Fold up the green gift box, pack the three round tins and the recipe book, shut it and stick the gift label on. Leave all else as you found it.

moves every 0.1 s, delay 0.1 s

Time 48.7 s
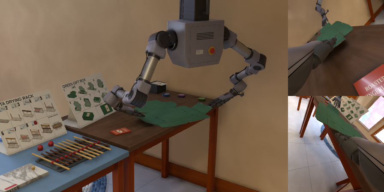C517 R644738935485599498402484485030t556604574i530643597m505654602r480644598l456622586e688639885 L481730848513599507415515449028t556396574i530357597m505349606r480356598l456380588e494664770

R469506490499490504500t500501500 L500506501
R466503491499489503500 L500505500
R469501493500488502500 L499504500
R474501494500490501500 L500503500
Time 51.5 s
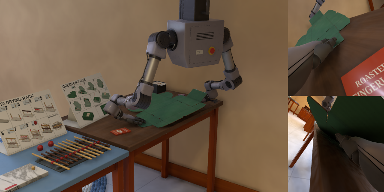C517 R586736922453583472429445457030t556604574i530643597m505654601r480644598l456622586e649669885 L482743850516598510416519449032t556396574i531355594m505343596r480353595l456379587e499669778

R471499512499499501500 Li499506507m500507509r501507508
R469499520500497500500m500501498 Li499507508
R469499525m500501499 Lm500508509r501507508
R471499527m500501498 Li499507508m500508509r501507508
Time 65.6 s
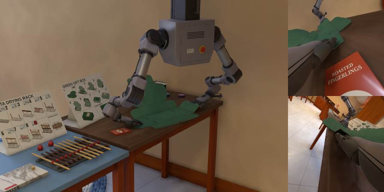C517 R604742936477596483423471443028t556604574i530643597m505650606r480645597l456622586e651662895 L479743840514598512425518437033t556396574i531354594m505342596r480353595l455377584e490658765

R475492476492496510500 Li499505506m500509510r501505506
R474491476493498509500 Li499505506m500510511r501505506
R475491476493499508500 Li499506506m500510511r501505506
R475493474493499507500 Li499506506m500510511r501505505
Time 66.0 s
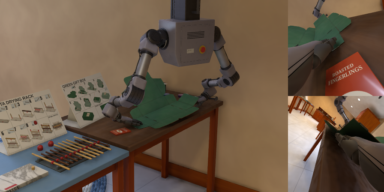C517 R592739926465589471432455443029t556604574i530643597m505650606r480645598l456622586e647666892 L479743840514598513425519437032t556396574i530355595m505344598r480354596l455377584e490658765

R474494473494500506500 Li499506506m500510511r501505505
R476496472495500505500 Lm500511512
R479497472497502504500 Li499506507
R483497471499504503500 Lm500512513r501505505
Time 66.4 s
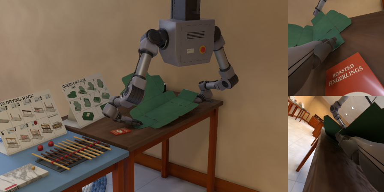C517 R581736915458583464436445447029t556604574i530643597m505650606r480645598l456622586e643669885 L479743841514598513425519437031t556396574i530356596m505344599r480355597l455377584e490658765

R493498466500511501500 Lm500513513
R500498462500517501500
R507499459500518500500 Lm500513513r501505505
R509498461500516500500 Lm500513513r501505505
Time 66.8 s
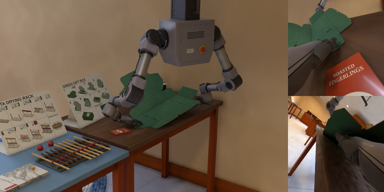C517 R577735901452582470431443456028t556604574i530643597m505650606r480645598l456622586e649667871 L479742841515598513424520437030t556396574i530357597m505345600r480356598l455377584e489658765

R511499460500513499500 Lm500513514r501505506
R513499462501511498500 Lm500514514
R515500463502511497500
R518502464502511496500i500501499 Lm500513513r501504504
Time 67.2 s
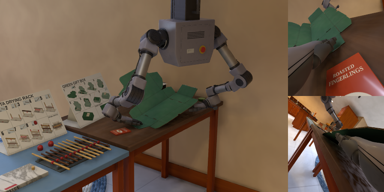C517 R581735885448583480422445471028t556604574i530643597m505650606r480645598l456622586e659657854 L479742841515598513425520437030t556396574i530357597m505345600r480356598l455377584e489658765

R518507468501510494500 Lm500514514
R517511473500509493500 Lm500514514
R513516481497506492500 Lm500515514
R509519488494504491500 L499506497i499504505
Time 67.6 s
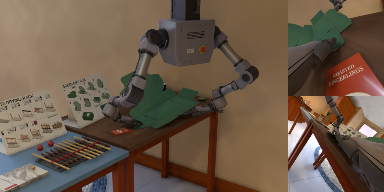C517 R588738872453588489414452482029t556604574i530643597m505650606r480645598l456622586e664648842 L479742841515598513425520437030t556396574i530357598m505345601r480356598l455377584e489658765

R505515494494502493500 L499501497
R503508497496501496500 L499495497m500515514
L499482498
R500502499 L500471499i500503503r500500501
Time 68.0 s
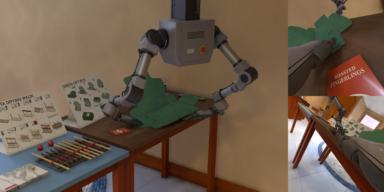C517 R591744869461591484410459489029t556604574i530644597m505650606r480645598l456622586e661649839 L479741841514598512425518437027t556396574i530359600m505348604r480358600l455377584e489657764

L508468507498500502500i500499498m500511509r500497497
L518474517500501500500i500497496m500500501r500496496
L531480529501502498500i501495495m500494495
L538484537502502497500m500487488
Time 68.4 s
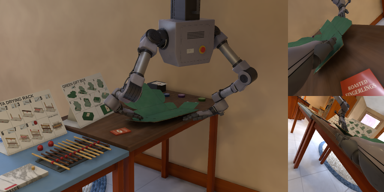C517 R591744868461591484409459489029t556604574i530644597m505650606r480645598l456622586e661649839 L482730843512599510424515437020t556396574i530360601m505362616r480357599l455377584e488653759

L540491540502502497500i500498498m500488488
L540499540503502497500i500499498
L539509539502502497500
L537516537502502497500
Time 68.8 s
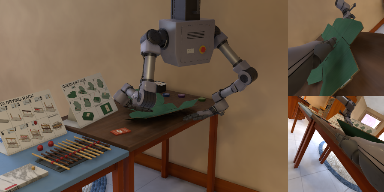C517 R591744869461591484409459489029t556604574i530644597m505650606r480645598l456622586e661649839 L498726859516598513423520440029t556396574i530357598m505348603r480355598l455377584e509667773

L526522525501502498500i500498497
L512525510501501499500i500498497
L501527500
L499528499i500497496
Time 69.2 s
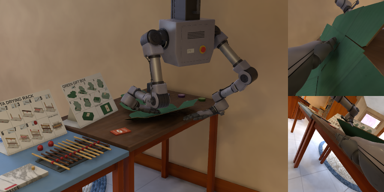C517 R591744869461591484409459489029t556604574i530644597m505650606r480645598l456622586e661649839 L509734870519597514422524442029t556396574i530358599m505347602r480355598l455377584e525673790

L500527501
L500524500i500499499
Rl500501499 L500523498
Rl500501499 L500521498i499504504r500501501
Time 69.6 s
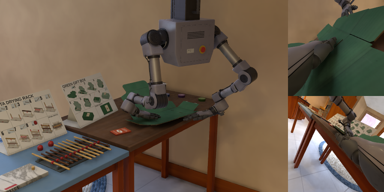C517 R591744869461591483409460489029t556604574i530644597m505651606r480644598l456621586e661650839 L509744870521596516423527442033t556396574i531354594m505343598r480354596l455377584e523674792

L501516498i499505505m500504505
Rl500502498 Lm500507509l500501501
Li499507508m500508511
Rr500501498 Lt500500501i499508509m500510512r501505507
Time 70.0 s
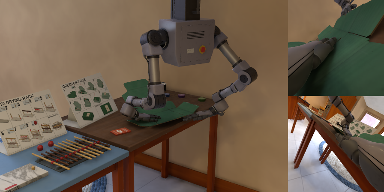C517 R591744868461591483409459489029t556604574i530644597m505651606r480644598l456622586e660650839 L509747870523595519423530443035t556396574i531352590m505341594r479350591l455376583e521674792

R502497502502499500500l500500499 L500509497i499509510m500511513r501506507
R506492509506497499500l500501498 Li499510511m500512514r501506508
R509486517510495499500l500500499 Li499511512m500510511r501509510l500501501
R504481520509495499500r500504495 Li499509511m500510512r501508509l500501500
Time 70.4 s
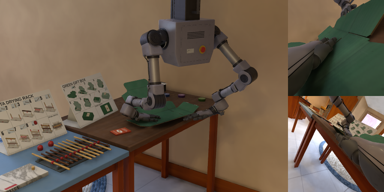C517 R592743870463592485409461486029t556604574i530644597m505651606r480642600l456621587e662649839 L509747870524595520424531443034t556396575i531353591m505342595r479352593l456377585e520674792

R496479517r500504496 Li499509512m500511513r501508510l500501500
R488481517502500501500l499504494 Li499509511r501509510
R484485518r500501499l499505493 Li499510512m500513514r501510511l500500498
R481491521r500499501l499506492 Lm500514515r501511511l500499497
